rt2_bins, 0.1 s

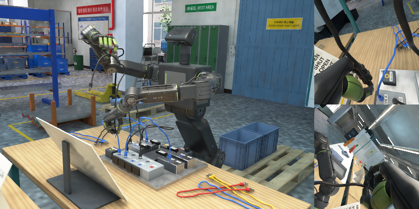R 578 48 526, 21 58 -79, -7 81 58, 0, tips 18 35 107, 22 52 109, 6 45 63, -10 43 56, -22 42 51. L 554 45 180, -21 -13 -97, -54 84 0, 10, tips 15 -32 124, 23 -59 125, 6 -57 125, -10 -41 65, -21 -39 59. Base. Camera 1316 1103 612, -68 -70 -23, -72 69 3

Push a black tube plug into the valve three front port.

0 128 128 128 128 128 128 255 128 128 128 128 128 128 128 128 128 128 128 128 128 128 128 128 128 128 128 128 128 240 128 128 128 128 127 127 128 129 127 128 128 128 128 128 128 128 128 128
